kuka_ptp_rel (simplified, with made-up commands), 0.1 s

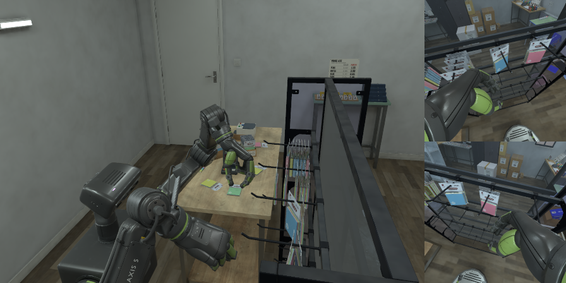R joints 129 42 -63 88 104 -104 74, 397 -148 573, -4 48 -88, 99 -8 -9, 19, tips 15 30 124, 23 63 125, 6 64 126, -10 40 66, -21 39 59. L joints 132 43 -69 87 108 -102 72, 397 150 569, -6 -47 -88, -99 -7 11, 19, tips 15 -30 124, 23 -64 125, 6 -64 126, -10 -41 66, -21 -39 59. Torso joints 450. Base. Camera 540 -697 1091, -22 89 -40, 97 23 -4

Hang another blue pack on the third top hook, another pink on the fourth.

R: PTP_REL {A1 -0.06, A2 1.42, A3 1.30, A4 2.88, A5 2.31, A6 -0.38, A7 1.90}
R: GRIP(18.7)
L: PTP_REL {A1 0.08, A2 1.60, A3 1.32, A4 3.09, A5 2.04, A6 -0.39, A7 1.60}
L: GRIP(19.6)
